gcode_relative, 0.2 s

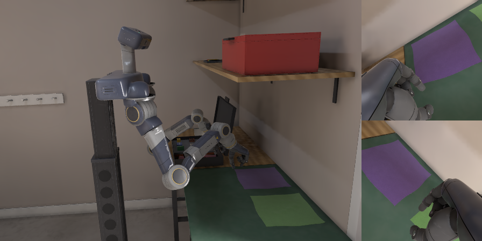R 521 -94 164, -3 10 -99, 96 29 0, 16, tips 15 25 124, 15 69 125, 6 44 74, -10 40 66, -21 39 59. L 476 104 164, 1 -6 -100, -99 -14 0, 15, tips 15 -26 124, 15 -69 126, 7 -44 74, -10 -40 66, -21 -39 60. Base. Camera 150 -1333 721, 8 97 -25, 99 -9 -4

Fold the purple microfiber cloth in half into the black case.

T1 G91 G1 X18.9 Y7.4 Z-1.9 A1.3 B0.6 C-2.6 S16.3
T2 G91 G1 X27.8 Y12.2 Z-1.4 A1.0 B0.2 C-0.9 S15.9
